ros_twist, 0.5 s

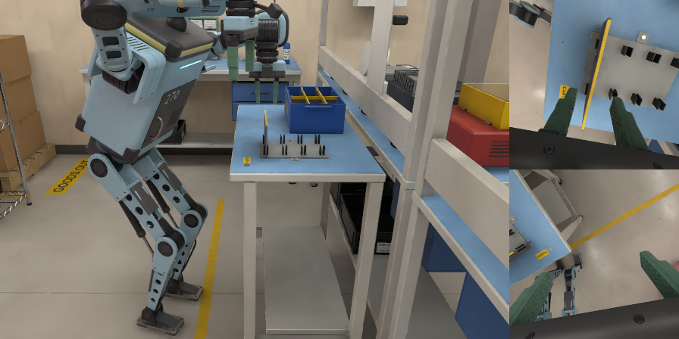R 484 -399 1177, 1 0 -100, 0 -100 0, 110. L 459 -80 1031, 0 0 -100, 96 29 0, 42. Base. Camera 793 -1332 1348, -26 88 -40, 96 29 1

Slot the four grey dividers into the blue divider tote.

right_twist: {linear: {x: 0.000, y: 0.000, z: 0.000}, angular: {x: 0.00, y: 0.00, z: 0.00}}
right_gripper: {position: 0.110}
left_twist: {linear: {x: -0.001, y: 0.001, z: -0.032}, angular: {x: 0.00, y: 0.01, z: 0.00}}
left_gripper: {position: 0.042}
cmd_vel: {linear: {x: 0.000, y: 0.000}, angular: {z: 0.000}}
